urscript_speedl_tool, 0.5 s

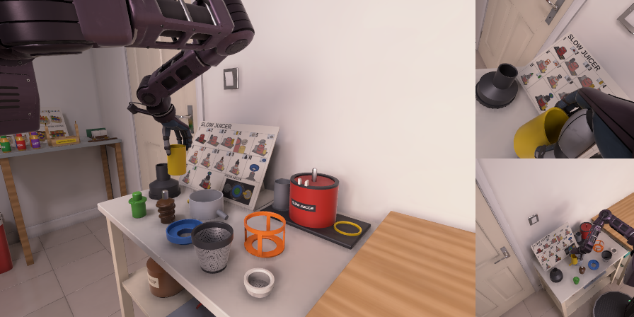R -200 157 756, 0 100 0, 36 0 93, 51, tips 13 9 105, 17 72 106, 3 73 106, -10 69 102, -23 68 92. Base. Camera 367, 0 24 97, 100 2 0

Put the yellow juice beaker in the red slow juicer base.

speedl(in_tool([-0.238, 0.020, -0.033, -0.01, 0.00, 0.15]), a=5)
rq_move(142)
set_thumb([0.000, 0.000, 0.000])
set_index([0.000, 0.000, 0.000])
set_middle([0.000, 0.000, 0.000])
set_ring([0.000, 0.000, 0.000])
set_little([0.000, 0.000, 0.000])
set_base([0.000, 0.000, 0.000])
